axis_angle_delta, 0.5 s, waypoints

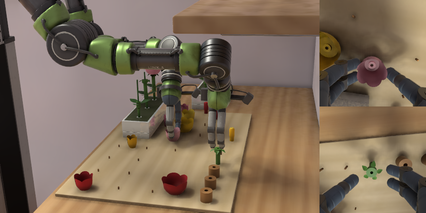R 651 -111 85, 0 0 -100, -1 -100 0, 43, tips 0 -31 146, 12 29 147, -12 30 147. L 494 28 44, 0 0 -100, 9 -100 0, 38, tips 0 28 146, 12 -27 147, -12 -27 147. Base. Camera 797 -1203 546, -25 91 -32, 97 25 -4

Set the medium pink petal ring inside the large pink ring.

right position: 0.0 -0.1 -0.1; rotation: -0.35 -0.92 -0.18 0.3; gripper: 4.3; thumb: 0.0 0.0 0.0; index: 0.0 0.0 0.0; middle: 0.0 0.0 0.0
left position: 0.0 0.1 2.2; gripper: 2.3; thumb: 0.0 -0.3 -0.2; index: 0.0 0.2 0.0; middle: 0.0 0.2 -0.1
base: 0.0 0.0 0.0
